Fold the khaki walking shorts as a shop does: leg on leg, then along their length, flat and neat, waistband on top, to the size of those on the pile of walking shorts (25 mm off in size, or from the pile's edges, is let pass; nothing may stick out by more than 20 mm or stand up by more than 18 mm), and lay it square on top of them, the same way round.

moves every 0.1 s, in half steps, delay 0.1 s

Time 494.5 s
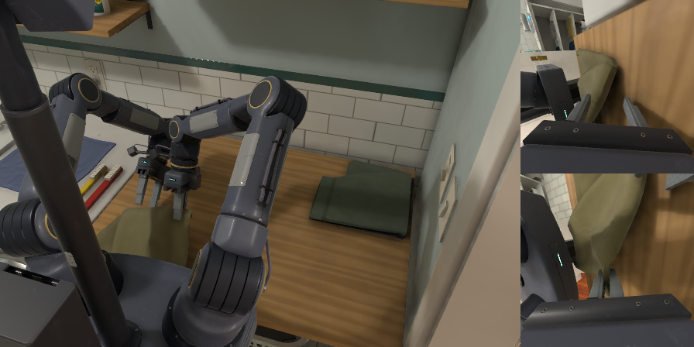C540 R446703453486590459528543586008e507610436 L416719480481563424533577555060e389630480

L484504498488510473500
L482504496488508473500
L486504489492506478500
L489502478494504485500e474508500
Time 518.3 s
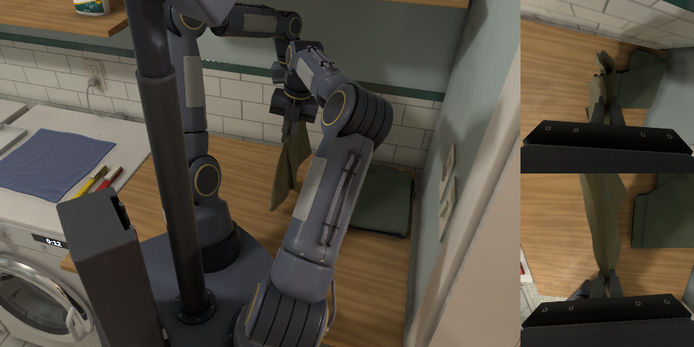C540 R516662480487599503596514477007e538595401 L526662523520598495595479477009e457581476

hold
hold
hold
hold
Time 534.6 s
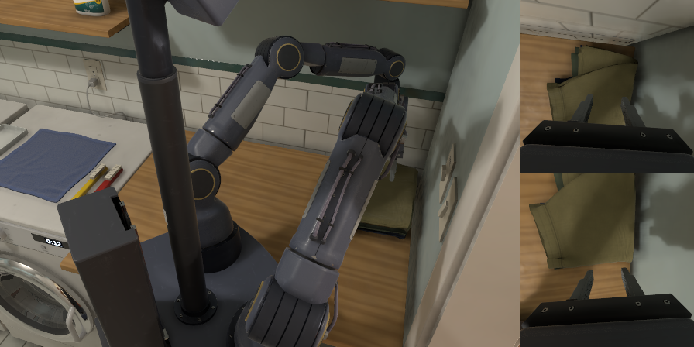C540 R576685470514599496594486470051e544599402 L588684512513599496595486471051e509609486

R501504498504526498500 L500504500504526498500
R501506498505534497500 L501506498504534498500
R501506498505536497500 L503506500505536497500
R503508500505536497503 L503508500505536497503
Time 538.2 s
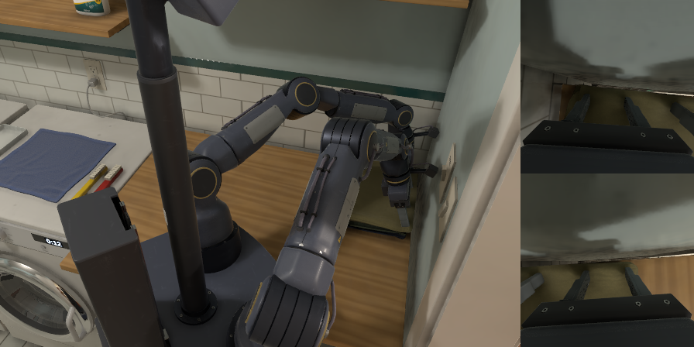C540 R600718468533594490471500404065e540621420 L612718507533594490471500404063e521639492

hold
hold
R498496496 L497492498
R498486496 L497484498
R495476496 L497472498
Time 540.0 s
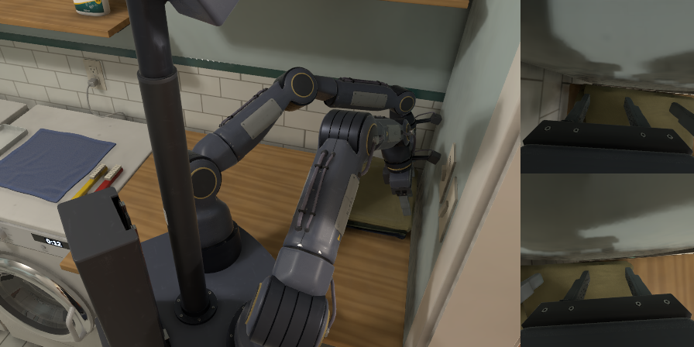C540 R599708469533594490471500404065e539616418 L611707508532594490471500404063e519632492

R507502495504500508500 L503504492504502508500
R508506496505500509461 L505506491504502508461
R507508495504500508500 L503510490504500508500
R505510497502500507480 L501510493502500507485
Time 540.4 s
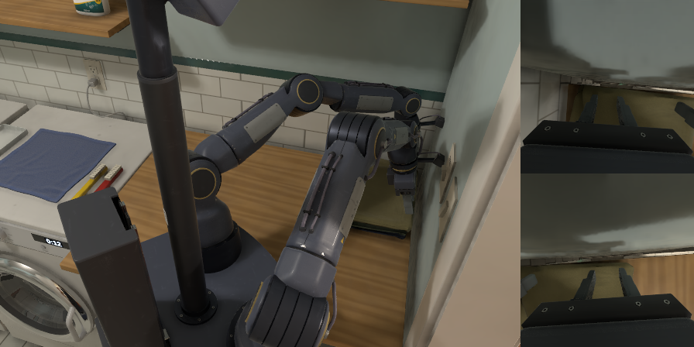C540 R600708468528596491471500404042e542616417 L612708507528596491470500404035e522635489

R502512497 L499512494
R500516497 L498514499
R497518498 L498518499
R498520499 L498520499
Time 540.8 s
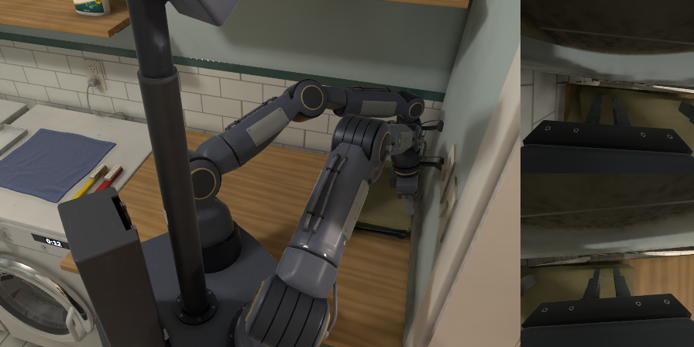C540 R601712468525597492471500404022e545618416 L613712506525597492470500405020e525638488

R500522497 L497522498
R500522497 L497522498
R498520496 L498520496
R498516499 L500516497
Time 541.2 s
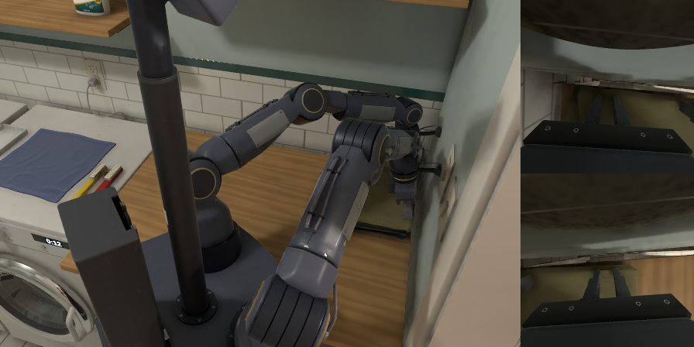C540 R601716468525597492471500404022e545620417 L613716506525597492470500404020e525640488

R498514499 L500512497
R498510499 L498508499
R498510496
R498508496 L497500498
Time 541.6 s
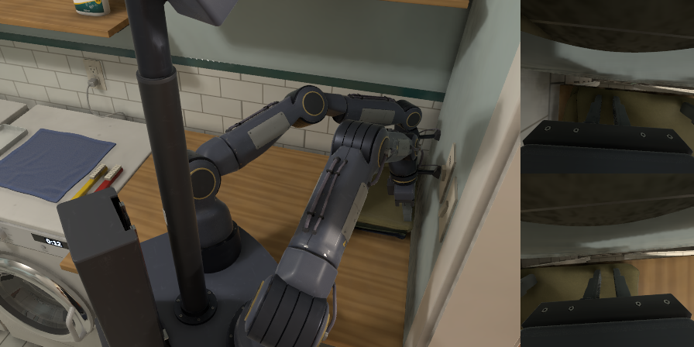C540 R601718468525596492471500404022e545622418 L613719506525596492470500404020e526642488

R498498496 L498490496
R498484496 L500478497
R498470496 L500464497
R500456497 L497452498
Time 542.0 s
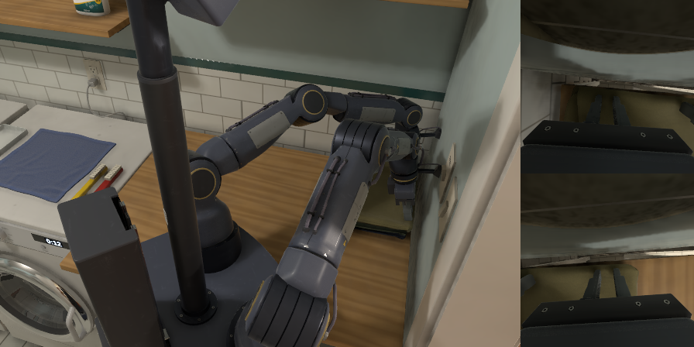C540 R601716468525597492471500404022e545621418 L613717506525597492470500404020e525641488

R498452499 L497452498
R498458499 L498460496
R500472497 L498472496
R500480497 L500480497
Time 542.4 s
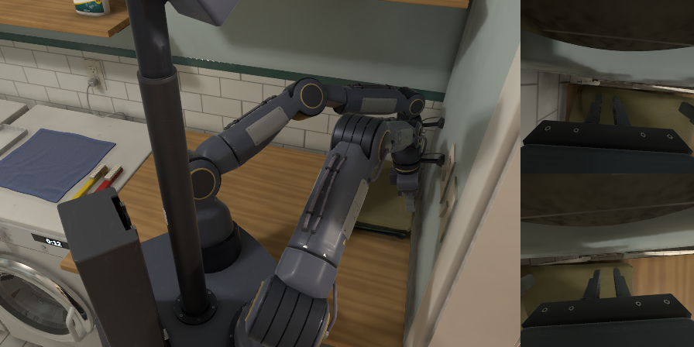C540 R601708468525597492471500404022e544617416 L613708506525597492470500404020e524636487

L497490498
hold
hold
hold
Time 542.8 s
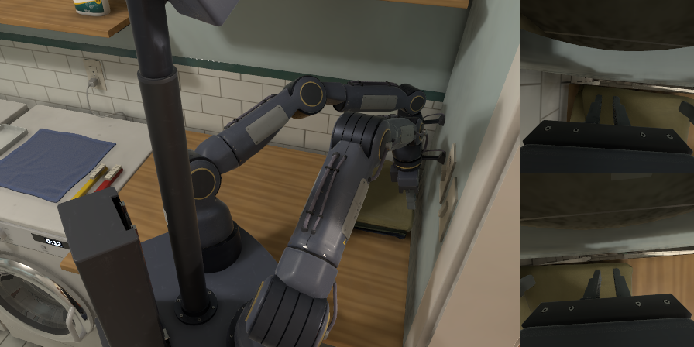C540 R601706468525597492471500404022e544615415 L613706506525597492470500404020e524635487

R490498500502500501500 L490498500500498503500
R479498501500498503497 L479498504499498504497e488500511
R463496504501498506500 L464496507499496504500
R454498507501496506500 L454496509498496506500
R451498507501496506500 L451496510499496507500
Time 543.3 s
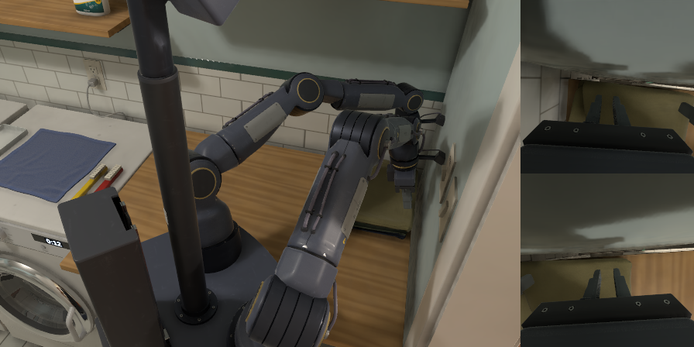C540 R598706469524597493472500404022e543614415 L610706507523597492471499404020e521633490

R451496507502496507500 L451496510498496509497
R451496507502496507500 L453496508498496509500
R453498508502496507500 L451496510499496507500
R451498507501496506497 L450498509499496507500
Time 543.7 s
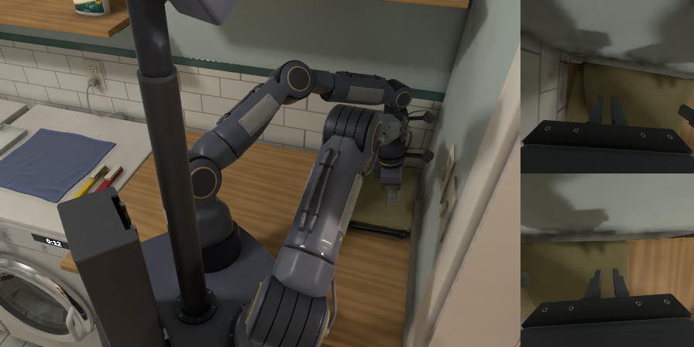C540 R587706471519598494475499403019e539611415 L600706510518598492475496403014e516628493

R452498505501496506500 L450498509498496506496
R452498505501496506500 L453498508498496506500
R453498508502496507496 L453498508499496507500
R453498508502496507500 L452498505498496509500
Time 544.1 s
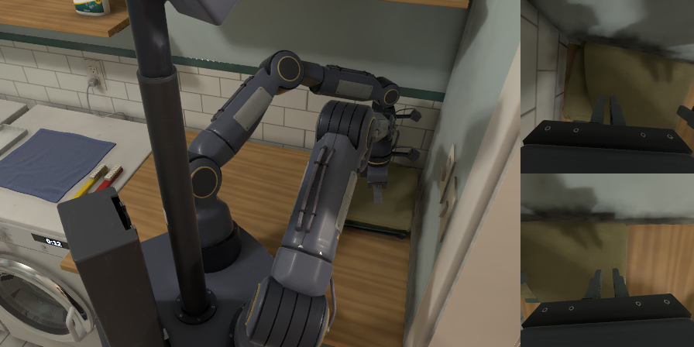C540 R578706473515599495478499403016e536609415 L590706512514599491478494403009e510623496

R454498507501496506500 L452498505499496507500
R451498507501496506500 L451496507499496507500
R451498507502498507500 L452498505499498507503
R453500508502498507500 L451498504499498507503
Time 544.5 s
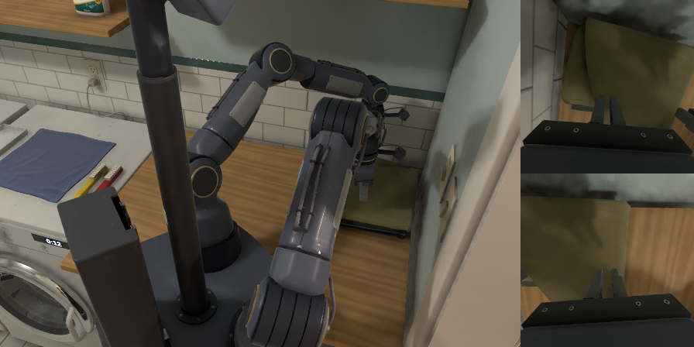C540 R568706475511599496480499402015e533608415 L580706514509599491481493402009e504618498

R453500508501496506500 L452500503499496507503
R453502508501496506500 L450502501499496507503
R454504507503496505500 L452504500499496507494
R455506505503496505500 L451504497501498506500
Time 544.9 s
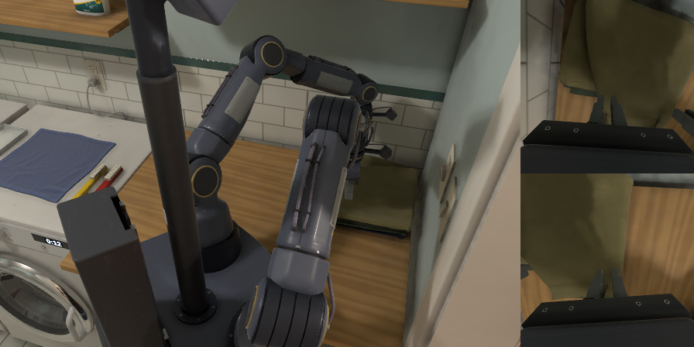C540 R558706477507600497483499402015e530607415 L570706515505599490484491402012e499615499

R455506505502496504497 L453504495501498506488
R457508506501496506500 L453506495501496506500
R455510508501496506500 L453508495499496507500
R458510508501496506500 L454512494499498507500
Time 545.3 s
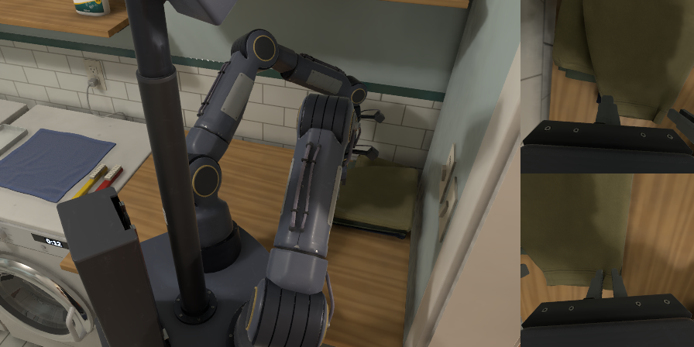C540 R549708479503600499485499401015e528607416 L560708515501600490486491401000e494611500

R459514506502498504500 L457514494501498506500e481498508
R469522504502498504500 L464522494
R477528500 L475530496
R487532494 L487536497499500502500
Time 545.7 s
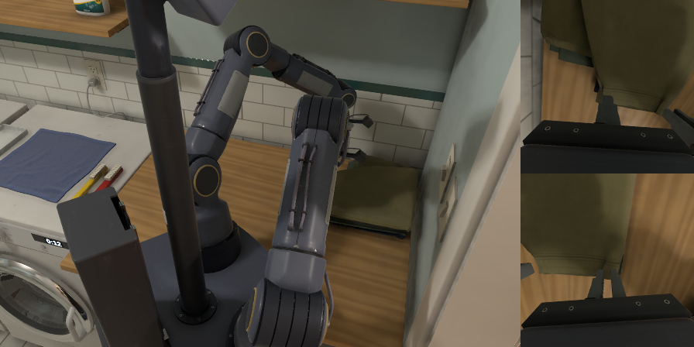C540 R541711481500600500487500401012e525608418 L552711514497600490488490401000e490609501

R492534491 L496534499
R496530486 L500528500
R497524485 L502520501
R496514486 L500514500
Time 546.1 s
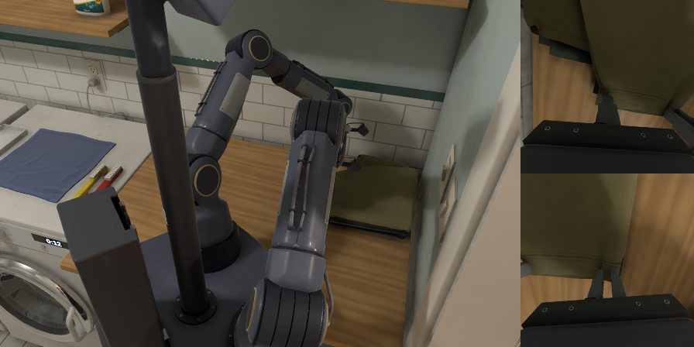C540 R539718480500600500488500401012e525611419 L550718514497599490488489401000e492613502

R497512490 L500510500
hold
L498500499
R497494495 L498492499
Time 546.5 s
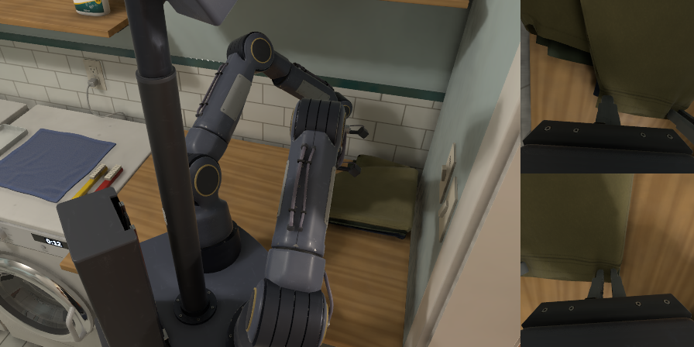C540 R539720478500600500488500401012e525611419 L550720515497599490488489401000e492614503

R497480495 L498478499
R495464496 L498462499
R496454499 L496454499
R493452499 L493452499
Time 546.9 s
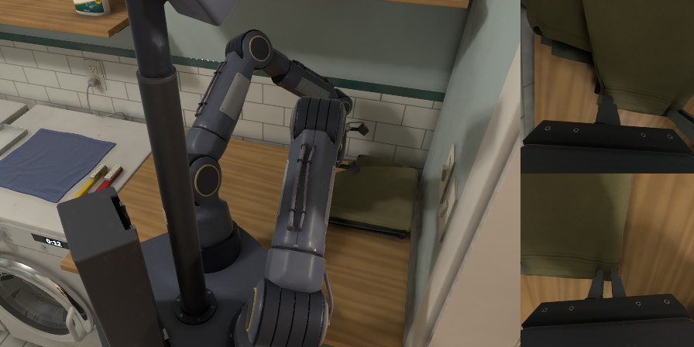C540 R539717478500600500488500401012e525609418 L550716515497599490488489401000e491612502

R493458499 L491458498
R493468499 L493468499
R496480499 L494480498
R496488499 L496488499
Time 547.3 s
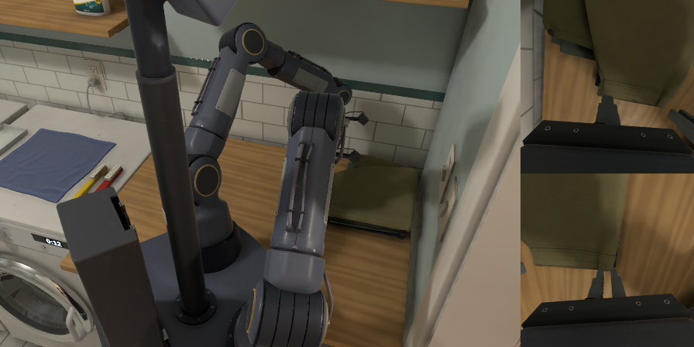C540 R537708478500600500488500401012e523604415 L549708515497599490488490401000e488607500

hold
hold
hold
R498490493500498497505 L491488498502498497510
R496478486499494494515 L482478496505496491518
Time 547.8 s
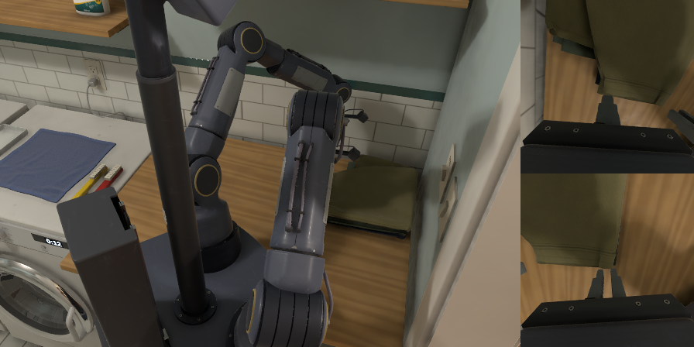C540 R537707478500600500488500401012e523604415 L548707516497599490488489401000e487607500

R491464480497490490500 L470464496506494487500
R490456474496488489524 L463456496504492482530
R487454472496486489500 L457452496503492480500
R486458469496486489510 L455458492502492481520
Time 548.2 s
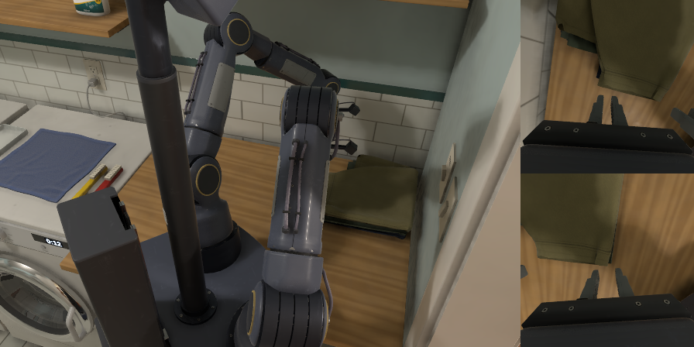C540 R536701475506600498494499400036e519599412 L543701515506600493492493401020e478599497

R486460466496484489500 L452460493501492483500
R486462466495484491505 L451462491498492483507
R486464466495484493500 L448462492497494482500
R486466463495482493506 L448466492495496483507
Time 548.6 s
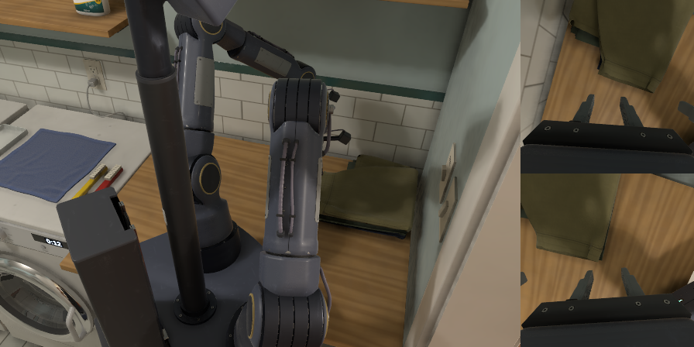C540 R533693469513599496505496400051e514593405 L533693514519598494497495400048e463591490

R484468462495480493500 L446468490495494483500
R484470459495480493505 L446470488494494485506
R484472459494480495500 L443472488494496485500
R484474459494480495504 L443474488494496485505
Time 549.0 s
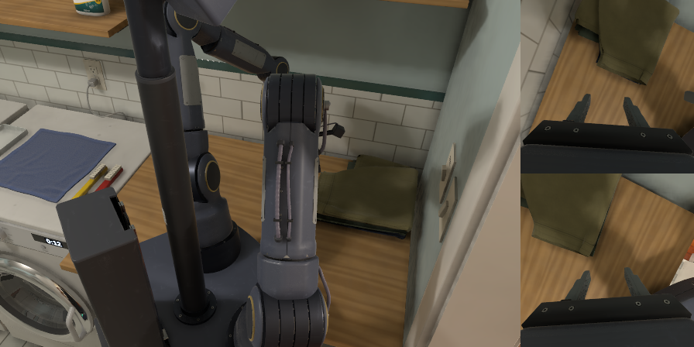C540 R530686462518598495518492402062e511587398 L523686513531595492500492400061e452585482

R484478462495482496500 L446476488493496487500
R486480463495484496503 L450480489494496488503
R489484468494486498500 L457484489495498491500
R488488473496486499500 L465486490495498491500
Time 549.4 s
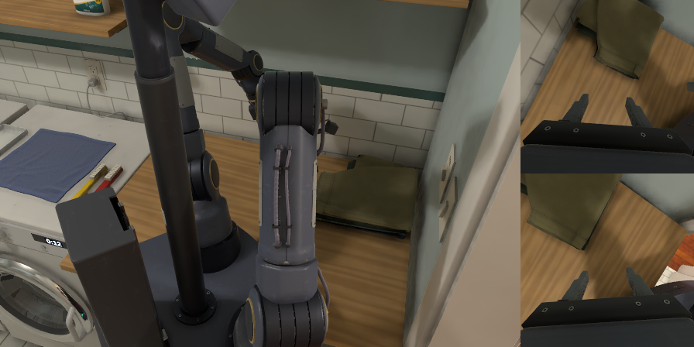C540 R527682454522597494530488405069e510582391 L512682511540591489502487401069e446580472

R492492481497490500500 L475490493
R494494485498494499500 L482494493498500496500
R497496490498498499500 L489496494
hold
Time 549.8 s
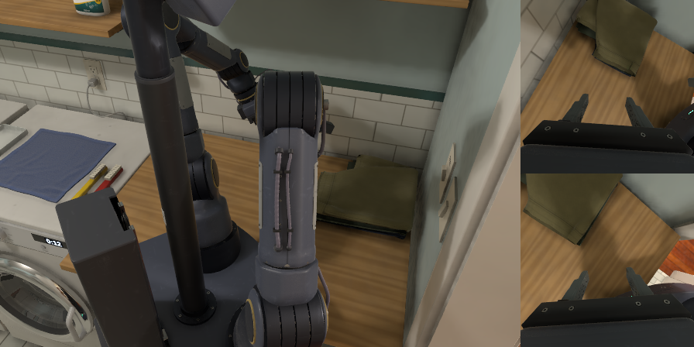C540 R525680450523597493537485408069e510581388 L506680510545588487502485401069e445578467

hold
hold
hold
hold
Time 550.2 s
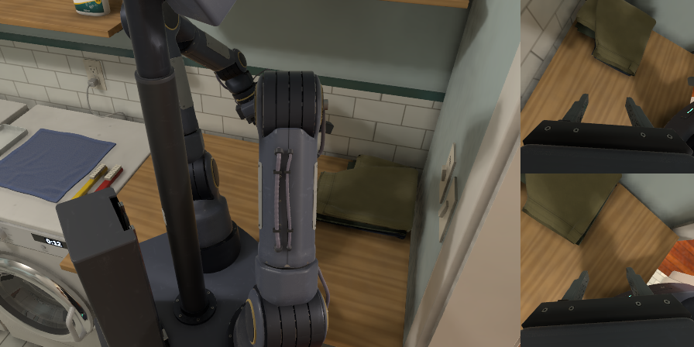C540 R525680450523597493537485408069e509581388 L505680509545588487502485401069e445578467

hold
hold
hold
hold
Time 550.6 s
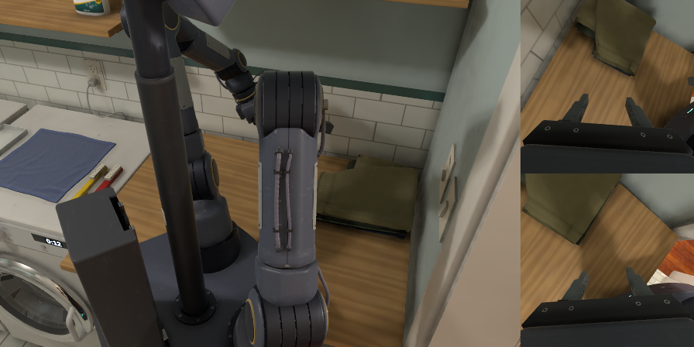C540 R525680450523597493537485408069e509581388 L506680510545588487502485401069e445578467

done
